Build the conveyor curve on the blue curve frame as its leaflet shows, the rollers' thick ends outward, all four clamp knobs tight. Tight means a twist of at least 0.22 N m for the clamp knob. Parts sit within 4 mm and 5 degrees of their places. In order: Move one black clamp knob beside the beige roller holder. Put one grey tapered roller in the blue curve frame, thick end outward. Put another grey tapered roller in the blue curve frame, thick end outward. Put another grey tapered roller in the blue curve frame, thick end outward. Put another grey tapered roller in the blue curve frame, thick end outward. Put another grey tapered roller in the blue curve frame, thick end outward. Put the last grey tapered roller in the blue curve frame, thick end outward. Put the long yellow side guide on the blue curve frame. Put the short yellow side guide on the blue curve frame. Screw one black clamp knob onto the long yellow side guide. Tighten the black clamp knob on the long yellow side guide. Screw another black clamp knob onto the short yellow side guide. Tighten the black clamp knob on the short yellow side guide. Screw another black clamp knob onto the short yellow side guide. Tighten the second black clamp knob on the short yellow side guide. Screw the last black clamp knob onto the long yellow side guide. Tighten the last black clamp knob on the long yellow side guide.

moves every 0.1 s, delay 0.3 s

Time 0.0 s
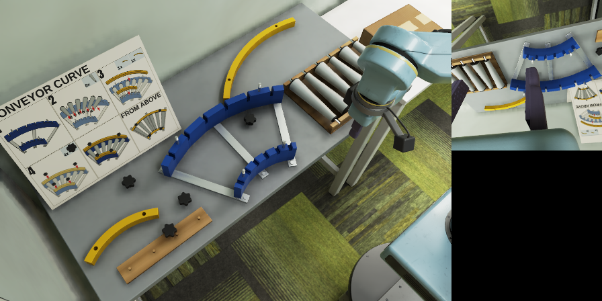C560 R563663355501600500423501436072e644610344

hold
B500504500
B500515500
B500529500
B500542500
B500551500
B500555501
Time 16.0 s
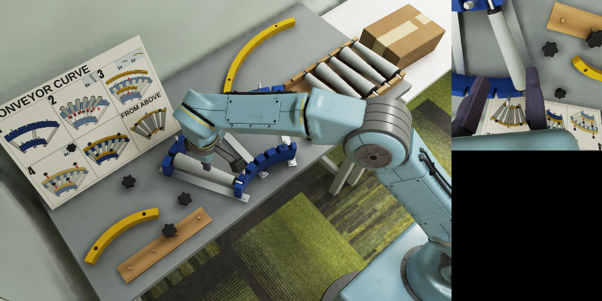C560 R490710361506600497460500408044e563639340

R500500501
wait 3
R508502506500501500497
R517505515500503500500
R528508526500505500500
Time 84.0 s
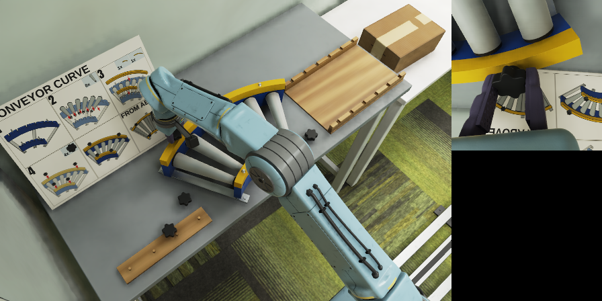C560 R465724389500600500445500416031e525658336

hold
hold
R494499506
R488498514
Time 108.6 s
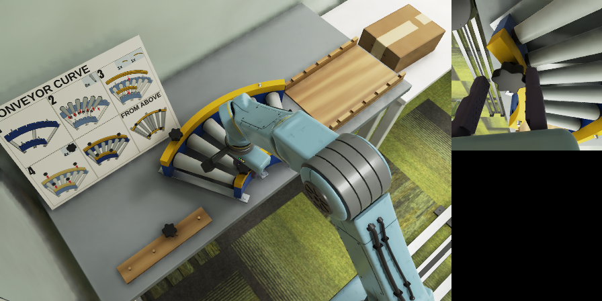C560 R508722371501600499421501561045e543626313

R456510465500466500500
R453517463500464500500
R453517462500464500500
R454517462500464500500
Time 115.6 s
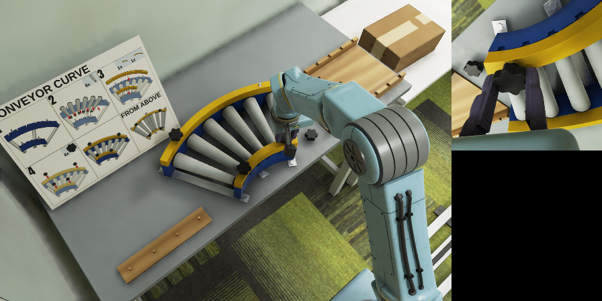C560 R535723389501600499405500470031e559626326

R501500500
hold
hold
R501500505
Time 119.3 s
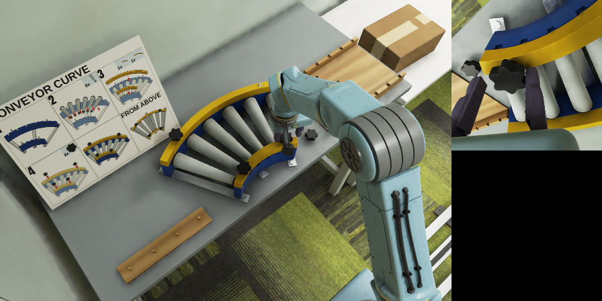C560 R534724392501600499404500471049e558628329

R520500486
R513500478
R502500476
R492500478
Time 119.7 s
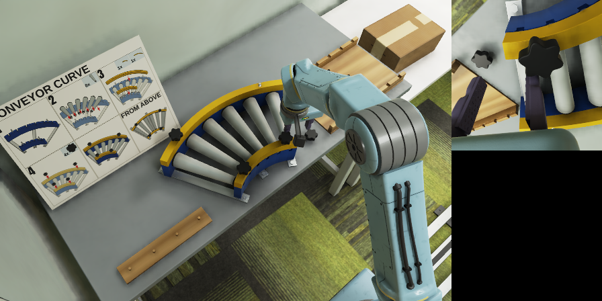C560 R543725397501600499404500471049e562628331

R483500483
R474500490
R475500502
R480500515
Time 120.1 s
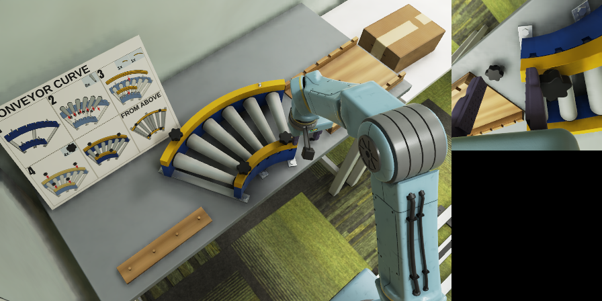C560 R546725388501600499404500471049e564624325

R488501523
R496501526
R506500522
R518500518
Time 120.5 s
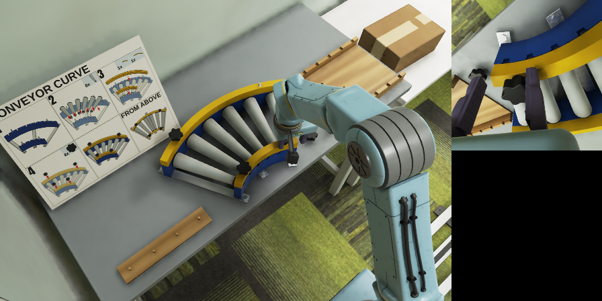C560 R537725385501600499404501471049e559626325

R525500508
R525500496
R519500486
R512500478
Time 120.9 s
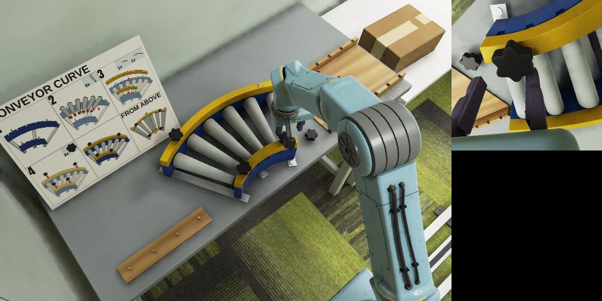C560 R536725395501600499404500471049e559629331

R502500476
R492500478
R483500483
R474500491
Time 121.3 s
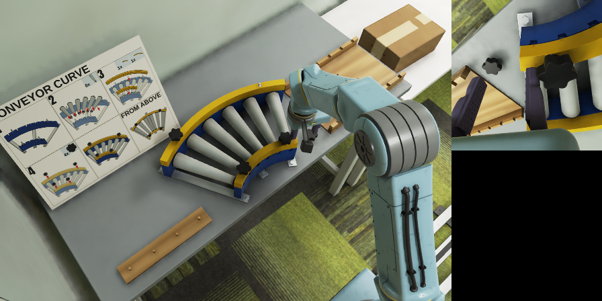C560 R546725392501600499404500471049e564626328

R477500495
R486500496
R491500501
R489500514
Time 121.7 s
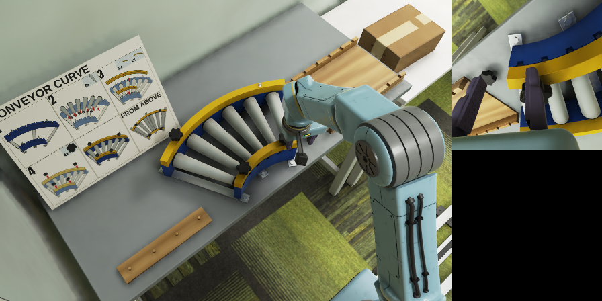C560 R540725384501600499404501471049e562624324

R489501518
R494501510
hold
R500499500
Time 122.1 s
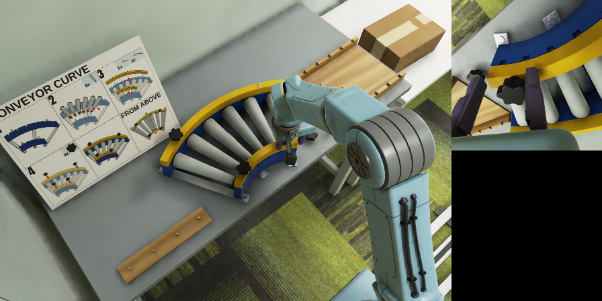C560 R535725386501600499404501471049e559626325

hold
R501500499500493500500
R503500498500482500500
R505500499500481500460
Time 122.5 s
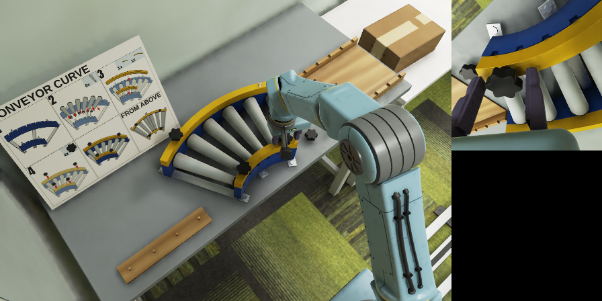C560 R533725389501600499404500471049e558627327

R506500500501490500460
R504500501500498500460
R502500501500500500460
R500500502500510500500
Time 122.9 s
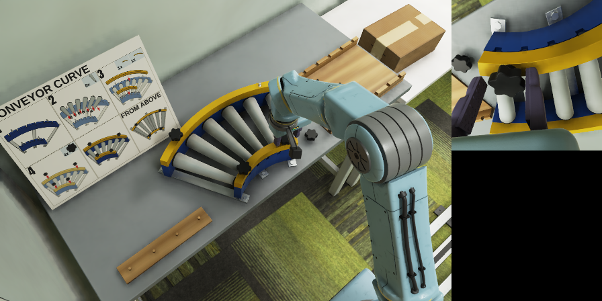C560 R535725388501600499413500451045e560626327

R499500504500528500500
R499500506500540500500
R499500506500543500500
R500500505500534500500
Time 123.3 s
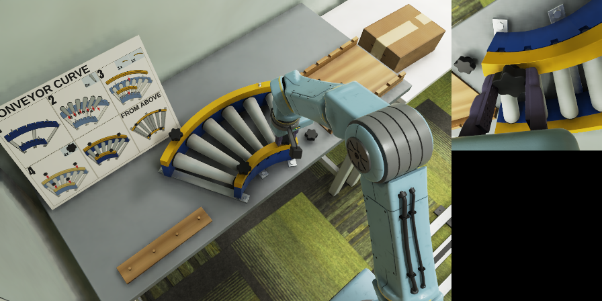C560 R535725389501600499408500462032e560626327

R500500503500517500500
hold
hold
R500500501500502500513
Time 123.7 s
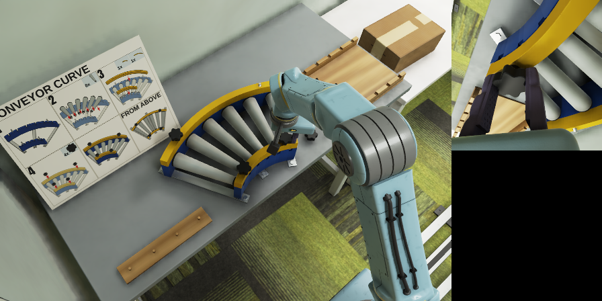C560 R535725391501600499401501512031e555628327

hold
hold
hold
R500499500
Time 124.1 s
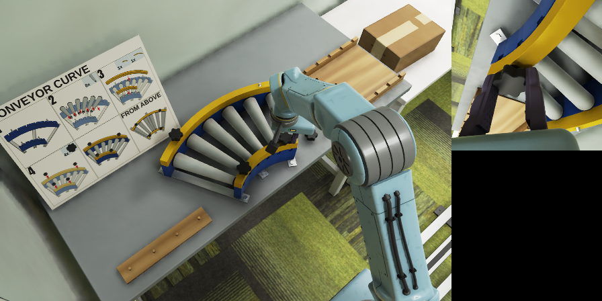C560 R535725391501600499401501513032e555628327

R499490500
R500480502500498500500
R515477511500488500500
R533482522500477500500
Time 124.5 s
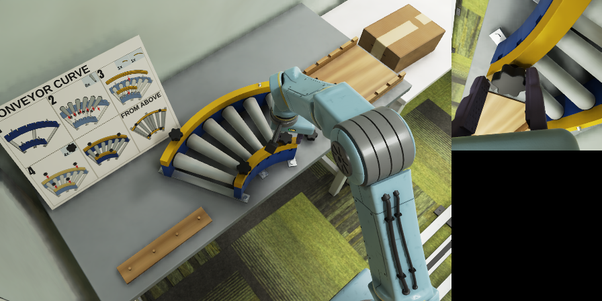C560 R535725391501600499401501514045e555628327

R546498530500470500500
R545518530500469500500
R533539523500476500500
R522551514500485500500
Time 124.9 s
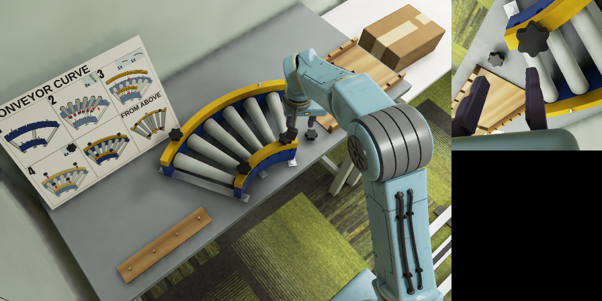C560 R542716396501600499400501497045e561626327

R510544506500493500500
R503530501
R500515499
hold
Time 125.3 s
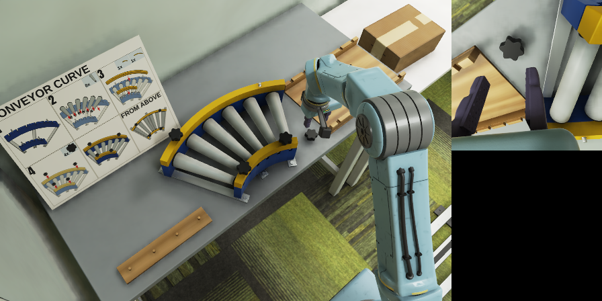C560 R557733407501600499408500460045e568634341

hold
hold
hold
hold
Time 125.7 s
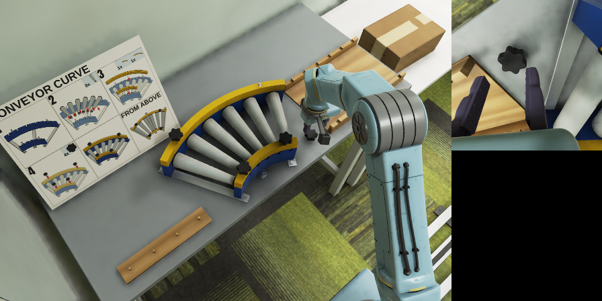C560 R558739407500600499409500459045e568637344

R500510500500499500500
R500520501
R500524501
R500522500500500500460
R501513500500500500460
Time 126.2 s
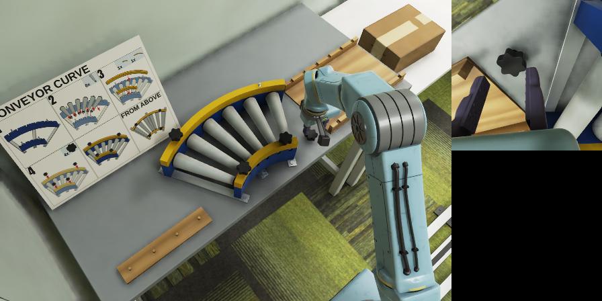C560 R558742407501600499409500459045e568638345

R502504501500500500460
R502499501501500500467
hold
hold
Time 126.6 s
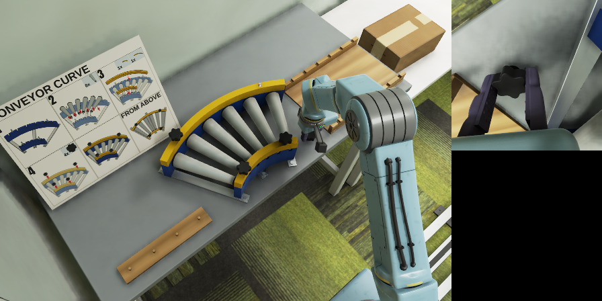C560 R558749407500600499409500459032e567642349

hold
hold
R500490500
R499477502500498500500
R492462507500491500500
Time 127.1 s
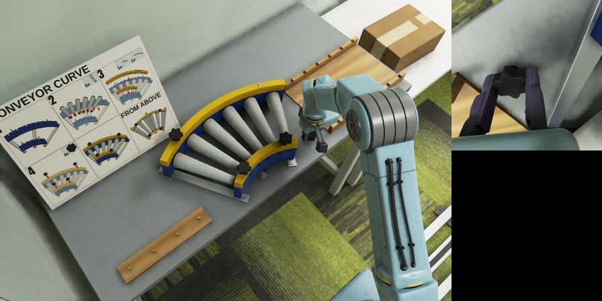C560 R558749408500600499409500459031e567642349

R483454514500482500500
R473457523500470500500
R464465531499459500500
R459477535499454500500
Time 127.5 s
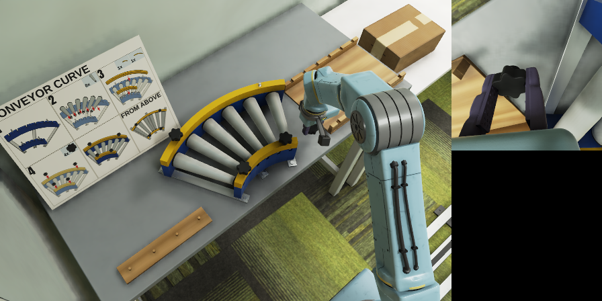C560 R557739409500600500412500453031e568638345

R459486534500454501500
R462491532501457501500
R466494529501463500500
R473496523500470500500
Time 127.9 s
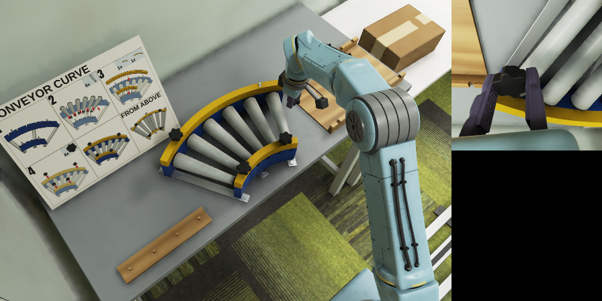C560 R542724421501600499450500413031e566643349

R481498516500478500500
R490499508500488501500
R496500503
R499501501500499500500
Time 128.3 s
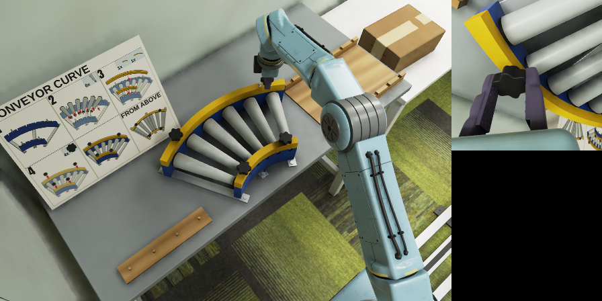C560 R528720432501600500501500400031e560659359

hold
hold
R500503500
R500508500
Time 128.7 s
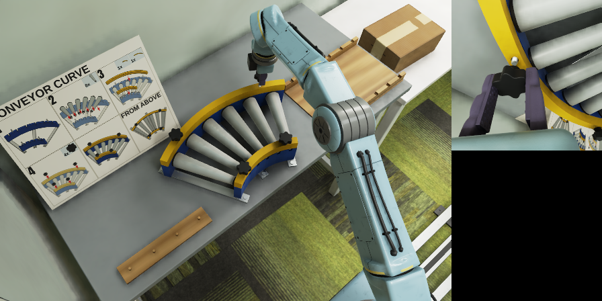C560 R524720435500600499516499401031e558663361

R500510500
R500507500
R500504500
R500504500
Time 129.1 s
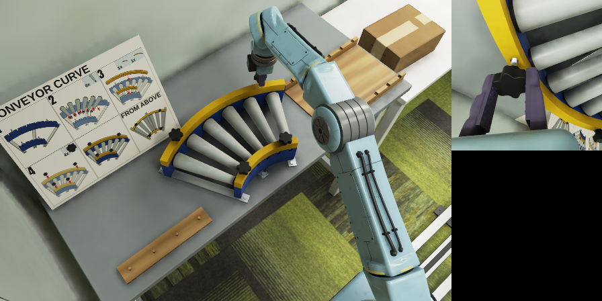C560 R524722435500600499516499401031e558664361

hold
R500502500
hold
hold
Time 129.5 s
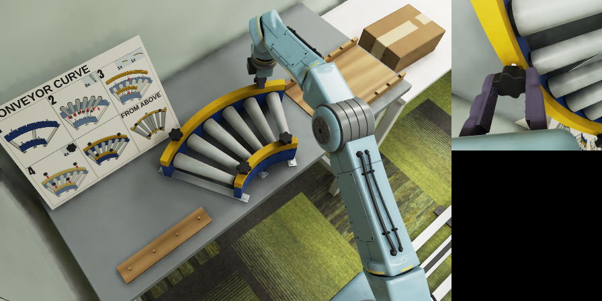C560 R524724435500600499516499401031e558664361

R497501500500522500500
R494501501500544500500
R493501502500552500500
R493501503500553500500
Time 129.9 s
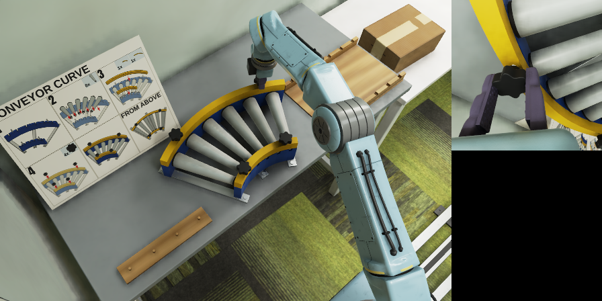C560 R525724435500600499516499401031e558664362

R494501505500553500500
R495501506500553500500
R497501504500536500500
R499501502500515500500
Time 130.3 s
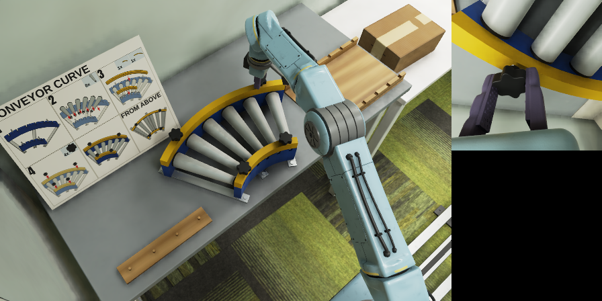C560 R522724436500600499447500415031e554667361

hold
hold
R500501500500500500517
hold
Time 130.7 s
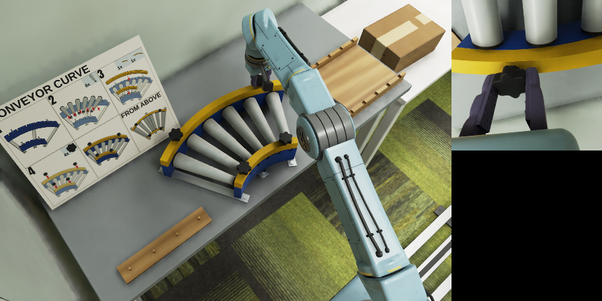C560 R520724437500600499411500454031e551671362

hold
hold
hold
hold
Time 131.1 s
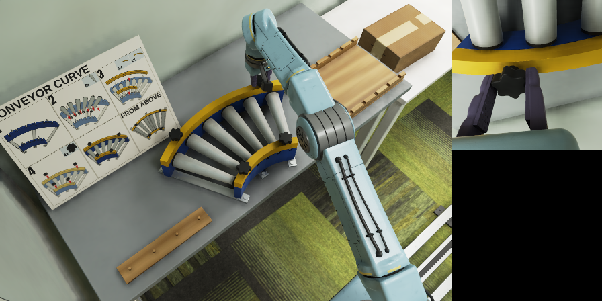C560 R520724437500600499411500454038e551671362

R499500505502500501500
R496499515508500503500
R499499522511500504500
R511499521508500503500
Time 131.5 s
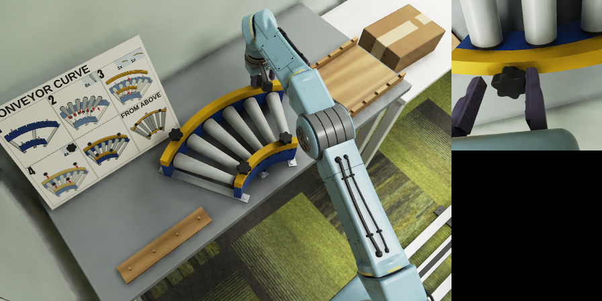C560 R520725437500600500411500454049e551671362

R521500515504500501500
R526500504498500499500
R525500492494500497500
R519500481491500497500
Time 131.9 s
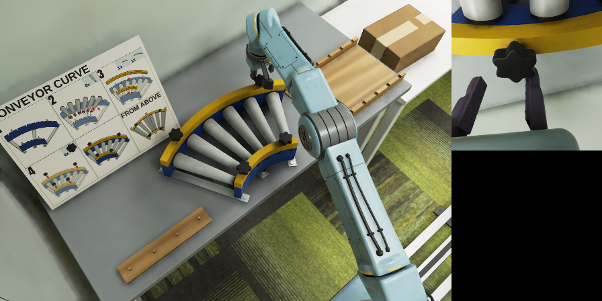C560 R521724445495599511411501454049e552671363

R509499477491500497500
R499500477
R489499478
R478499484
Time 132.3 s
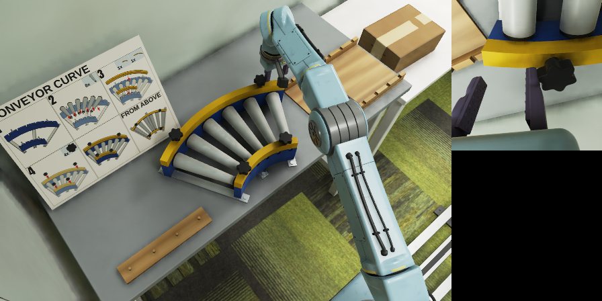C560 R531724441499600502411500454049e557669363

R474500495
R478501508
R483501519503500501500
R490501525508500503500
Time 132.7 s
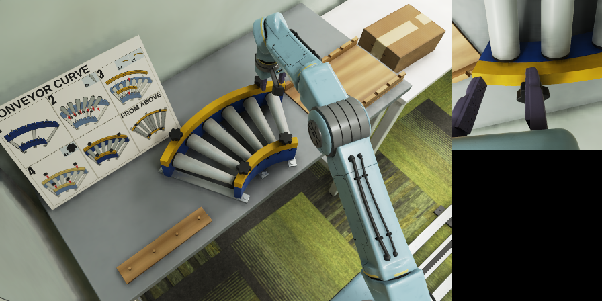C560 R527724434500600499411500454049e555661358

R498500525510500504500
R510500522509500503500
R521500515
R527500504498500499500
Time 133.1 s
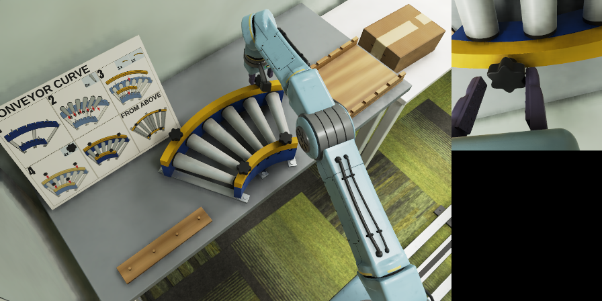C560 R519724441498600506411501454049e551670362

R526501493493500497500
R520501481491500497500
R509499477492500497500
R499500477495500498500
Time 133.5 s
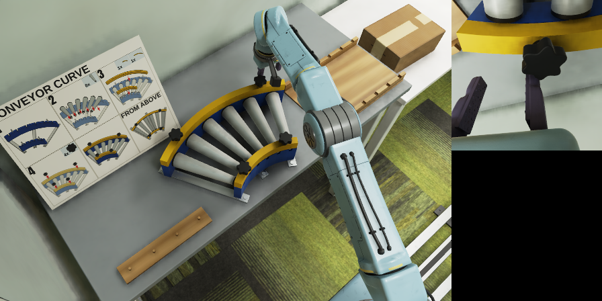C560 R525725446496599510411502454049e555671364

R489500478
R478500484
R475500495
R478501509
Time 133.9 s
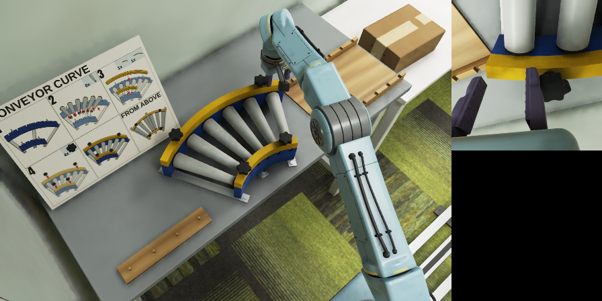C560 R531725437501600500411500454049e557664361

R482501519502500501500
R490501525508500503500
R499500525511500505500
R511500522509500503500
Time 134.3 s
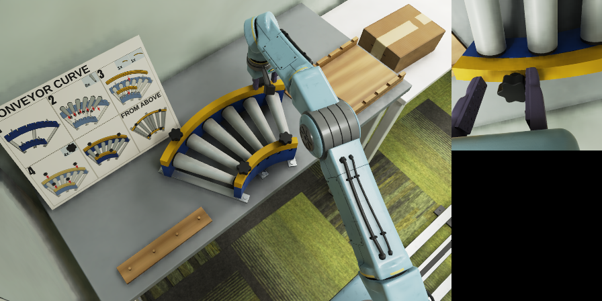C560 R522725435501600499411500454049e552665360

R521500516
R527500504498501499500
R525500492493500497500
R520500481491500497500
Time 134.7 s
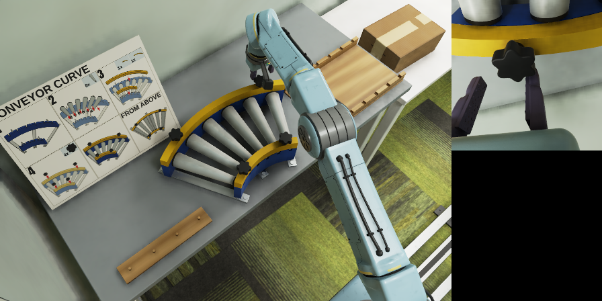C560 R521725445496599511411502454049e552671363

R509500477492500497500
R500501477
R489500478
R478500483
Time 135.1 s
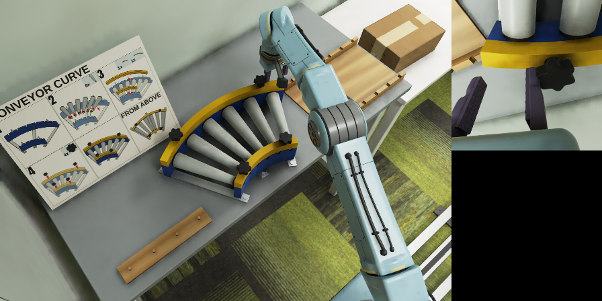C560 R530725443499600503411500454049e557669363

R474500495
R478500509
R483500520502500501500
R491501525507500503500
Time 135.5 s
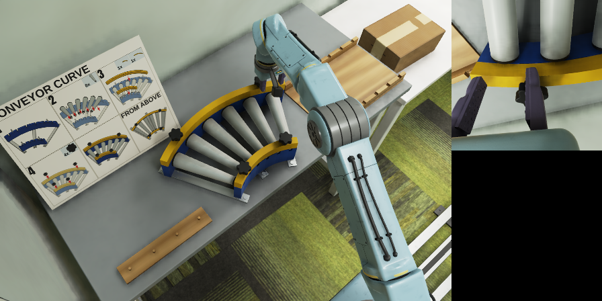C560 R527725434501600500411501454049e554661358

R499501525510500505500
R511500522509500503500
R521500515
R526501503498500499500
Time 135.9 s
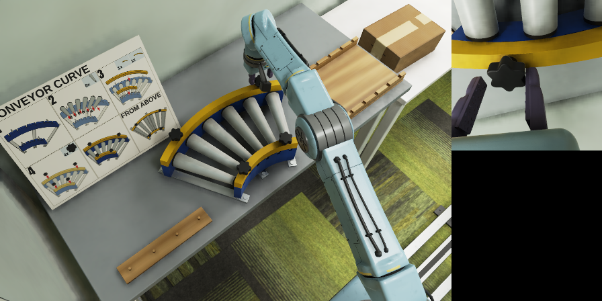C560 R519725440499600504411501454049e551671362

R525501492493500497500
R520500481491500497500
R509499477492500497500
R499500477
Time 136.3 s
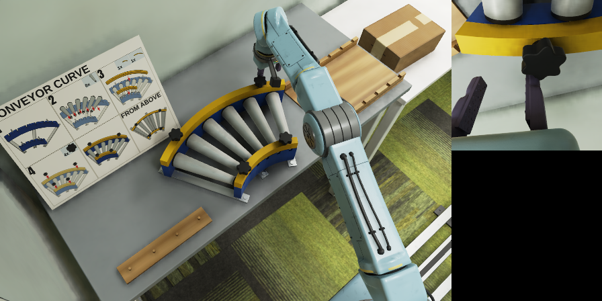C560 R525725446496599510411501454049e555671364

R489501479
R478500484
R476500491
R484500493
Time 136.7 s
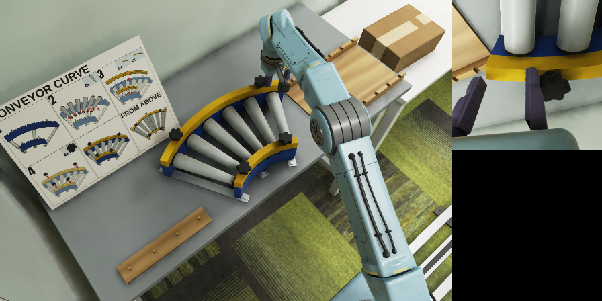C560 R531725437501600500411501455049e556664361

R492501497
R491499508
R486501516
R490502512
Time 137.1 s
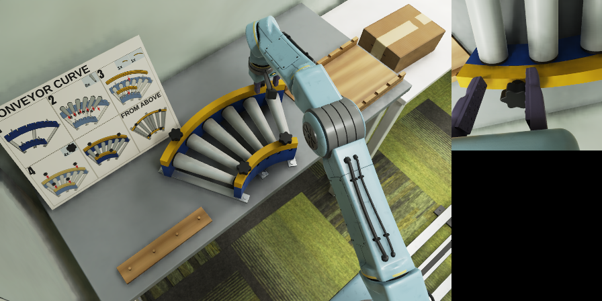C560 R523725432501600500411501454049e552661357

R497500504
hold
hold
hold
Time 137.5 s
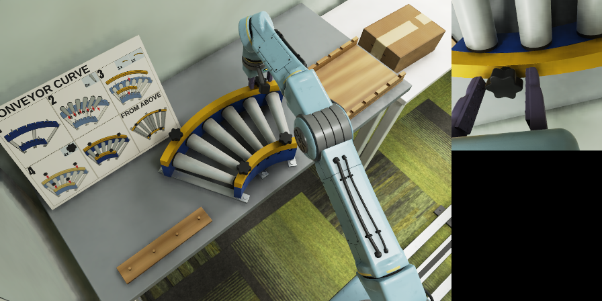C560 R519725437501600500411501454049e550670361

hold
R502500498499485500500
R505500497499473500460
R506500500500480500460
R505500502501493500460
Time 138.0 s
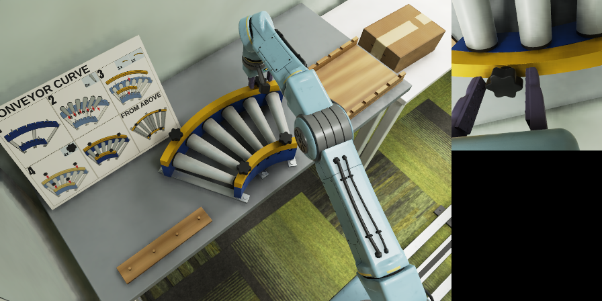C560 R519725436501600500412500452049e550670361

R503500502500499500460
R500500500500504500500
R499500502500521500500
R498500504500539500500
